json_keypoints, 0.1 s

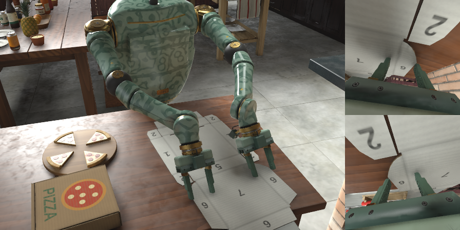R 765 -128 20, 57 -4 -82, 1 100 -4, 60. L 765 103 21, 57 6 -82, -1 100 7, 60. Base. Camera 1359 -466 718, -78 33 -53, 41 91 -3
{"right": {"points": [696.0, -122.7, 118.0, 764.1, -167.8, 21.4, 765.2, -87.5, 18.1]}, "left": {"points": [696.6, 95.8, 118.7, 765.2, 142.5, 23.4, 765.8, 63.1, 18.0]}, "base": [0.0, 0.0, 0.000]}

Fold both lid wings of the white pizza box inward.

{"right": {"points": [695.3, -127.8, 116.3, 763.7, -164.0, 16.9, 763.7, -87.3, 18.6]}, "left": {"points": [695.4, 102.0, 117.0, 764.6, 140.7, 19.0, 764.1, 63.6, 18.5]}, "base": [0.0, -0.1, 0.000]}
